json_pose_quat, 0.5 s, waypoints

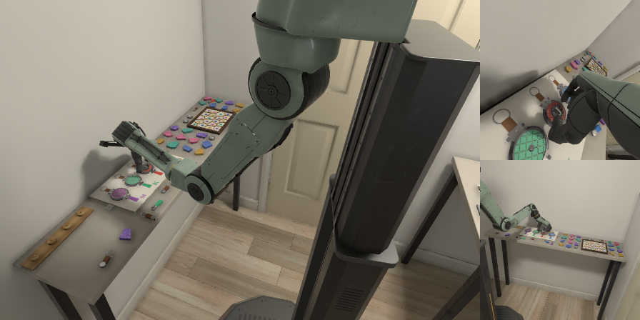R 605 -348 25, 0 0 -100, 6 -100 0, 22, tips 22 27 128, 22 86 131, 8 52 89, -13 49 79. Base. Camera 79 523 787, 13 -79 -60, -98 -18 3
{"arm": {"position": [0.605, -0.348, 0.025], "rotation": [0.000, 1.000, 0.030, 0.000], "gripper": 0.022, "thumb": [0.022, 0.027, 0.128], "index": [0.022, 0.086, 0.131], "middle": [0.008, 0.052, 0.089], "ring": [-0.013, 0.049, 0.079]}, "base": [0.000, 0.000, 0.000]}

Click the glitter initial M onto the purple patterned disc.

{"arm": {"position": [0.549, -0.430, 0.045], "rotation": [0.009, 0.995, 0.097, -0.001], "gripper": 0.023, "index": [0.022, 0.085, 0.131]}}
